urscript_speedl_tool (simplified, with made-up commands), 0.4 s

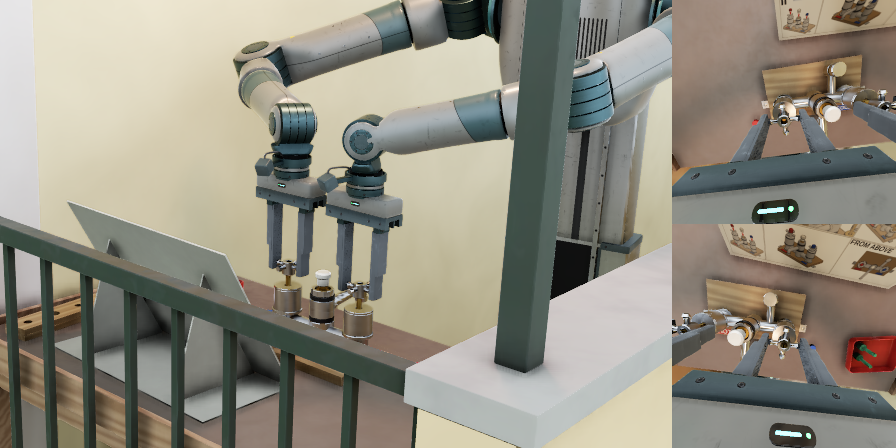R -61 560 1746, 0 100 0, -77 0 64, 56. L 65 560 1639, 0 100 0, -76 0 65, 56. Base. Camera 701, 1 26 96, 100 -4 0

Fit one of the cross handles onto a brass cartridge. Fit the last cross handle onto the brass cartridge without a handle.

right: speedl(in_tool([0.001, -0.001, 0.054, 0.00, 0.00, 0.00]), a=5)
right: rq_move(168)
left: speedl(in_tool([-0.001, 0.001, 0.053, 0.00, 0.00, 0.00]), a=5)
left: rq_move(168)
set_base([0.000, 0.000, 0.000])
